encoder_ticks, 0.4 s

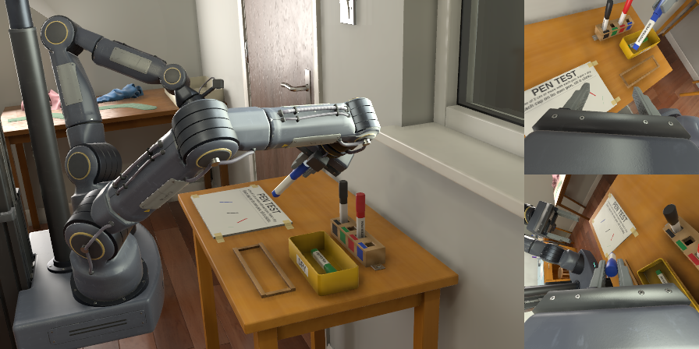R joints 30 40 42 70 6 90 -44, 498 -154 216, -24 75 -61, 71 -29 -64, 20. L joints -37 -5 -18 125 6 33 -22, 379 78 205, 39 -51 -76, -59 -78 22, 80. Torso joints 411. Base. Camera 86 -1306 645, 25 91 -34, 96 -29 -6
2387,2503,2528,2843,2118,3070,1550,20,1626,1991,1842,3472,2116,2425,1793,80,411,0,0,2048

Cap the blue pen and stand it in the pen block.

2287,2500,2456,2730,1966,3068,1590,0,1717,1972,1859,3475,1903,2476,2023,80,411,0,0,2048
